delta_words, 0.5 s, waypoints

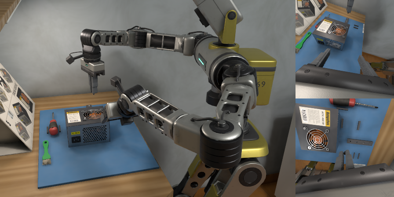R -206 459 1144, 0 100 0, -60 0 80, 7. L -91 465 916, -30 64 70, 92 0 39, 88. Base. Camera 612, 1 40 92, 100 -2 0

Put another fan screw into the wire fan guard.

R right 48 down 9 near 106 ccw 16 close 7 L right 0 B500500500
